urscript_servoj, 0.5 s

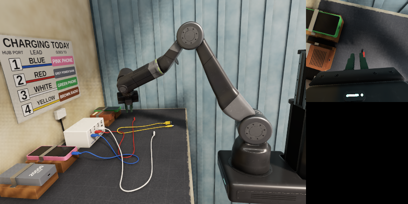R joints 8 40 73 -28 57 76, 644 -228 67, 15 -42 -89, -94 -34 0, 15. Torso joints 333. Base. Camera 329 733 371, 17 -95 -26, -99 -16 -7
servoj([0.1358, 0.6942, 1.2741, -0.4932, 1.0012, 1.3229])
rq_move(221)
set_torso([0.333])
set_base([0.000, 0.000, 0.0000])

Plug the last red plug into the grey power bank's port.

servoj([0.1562, 0.7309, 1.2676, -0.5155, 1.0101, 1.4240])
